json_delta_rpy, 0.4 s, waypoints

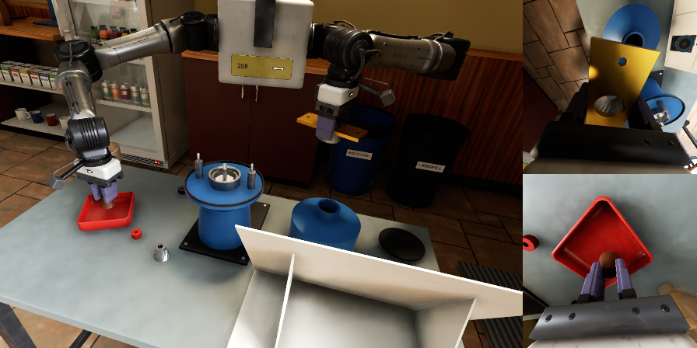R 541 -374 58, 0 0 -100, -28 -96 0, 21. L 510 179 275, 0 0 -100, 82 -58 0, 58. Camera 1156 25 552, -84 0 -54, -4 100 6

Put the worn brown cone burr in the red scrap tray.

{"right": {"position": {"x": 1.6, "y": -0.3, "z": -15.7}, "rotation": {"roll": 0.1, "pitch": 0.0, "yaw": 0.1}, "grip": 0.14}, "left": {"position": {"x": 0.7, "y": -0.2, "z": 1.7}, "grip": 0.50}}
